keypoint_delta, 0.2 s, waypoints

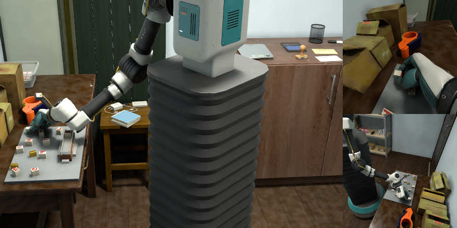R -550 933 1657, -69 71 -13, -17 1 99, 4, tips 15 33 124, 16 60 125, 6 44 72, -10 40 64, -21 39 57. Base. Camera 1712, 1 46 89, 100 -1 0

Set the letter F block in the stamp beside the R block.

R499492500500499504502499495t503527488i505471486m500500497r500500497l501500498 B500500500
